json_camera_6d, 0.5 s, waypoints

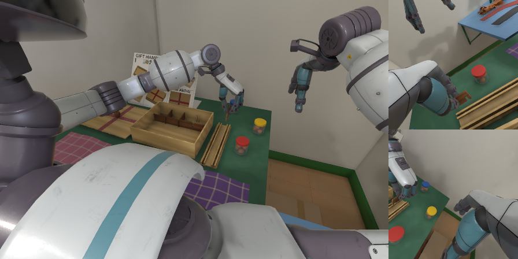R 352 -110 646, -2 80 59, 29 -56 77, 119, tips 21 -14 152, 30 130 154, 6 130 155. L 159 -92 862, -1 80 60, -93 -22 28, 0, tips 22 -49 153, 30 -68 155, 5 -68 154. Base. Camera 1376, 1 -80 -60
{"right": {"position": [0.352, -0.110, 0.646], "rotation": [-0.956, -0.189, 0.224, 0.293, -0.563, 0.773], "gripper": 0.119, "thumb": [0.021, -0.014, 0.152], "index": [0.030, 0.130, 0.154], "middle": [0.006, 0.130, 0.155]}, "left": {"position": [0.159, -0.092, 0.862], "rotation": [-0.356, 0.554, -0.753, -0.934, -0.222, 0.278], "gripper": 0.000, "thumb": [0.022, -0.049, 0.153], "index": [0.030, -0.068, 0.155], "middle": [0.005, -0.068, 0.154]}, "base": [0.000, 0.000, 0.000]}

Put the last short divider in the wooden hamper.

{"right": {"position": [0.352, -0.110, 0.646], "rotation": [-0.956, -0.189, 0.224, 0.293, -0.563, 0.773], "gripper": 0.119, "thumb": [0.021, -0.014, 0.152], "index": [0.030, 0.130, 0.154], "middle": [0.006, 0.130, 0.155]}, "left": {"position": [0.014, -0.125, 0.881], "rotation": [-0.362, 0.549, -0.753, -0.932, -0.228, 0.282], "gripper": 0.000, "thumb": [0.025, -0.074, 0.142], "index": [0.029, -0.051, 0.148], "middle": [0.006, -0.059, 0.150]}, "base": [0.000, 0.000, 0.000]}
